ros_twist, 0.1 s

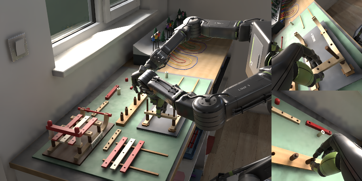R 589 -132 73, 0 0 -100, 87 -50 0, 2, tips 15 34 124, 16 58 126, 6 43 74, -10 41 66, -21 39 59. L 469 76 82, 0 1 -100, 25 97 1, 17, tips 15 -30 125, 24 -62 126, 6 -62 125, -10 -43 56, -22 -41 51. Base. Camera 405 1185 763, 13 -88 -46, -99 -14 -2

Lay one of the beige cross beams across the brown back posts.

right_twist: {linear: {x: 0.000, y: 0.003, z: -0.002}, angular: {x: 0.00, y: 0.00, z: 0.00}}
right_gripper: {position: 0.000}
right_thumb: {thumb_x: 0.000, thumb_y: 0.010, thumb_z: 0.000}
right_index: {index_x: -0.001, index_y: -0.023, index_z: 0.000}
right_middle: {middle_x: 0.000, middle_y: 0.000, middle_z: 0.000}
right_ring: {ring_x: 0.000, ring_y: 0.000, ring_z: 0.000}
right_little: {little_x: 0.000, little_y: 0.000, little_z: 0.000}
left_twist: {linear: {x: 0.001, y: 0.001, z: 0.096}, angular: {x: 0.00, y: 0.00, z: 0.00}}
left_gripper: {position: 0.024}
left_thumb: {thumb_x: 0.000, thumb_y: 0.000, thumb_z: 0.000}
left_index: {index_x: 0.000, index_y: 0.000, index_z: 0.000}
left_middle: {middle_x: 0.000, middle_y: 0.000, middle_z: 0.000}
left_ring: {ring_x: 0.000, ring_y: 0.000, ring_z: 0.000}
left_little: {little_x: 0.000, little_y: 0.000, little_z: 0.000}
cmd_vel: {linear: {x: 0.000, y: 0.000}, angular: {z: 0.00}}
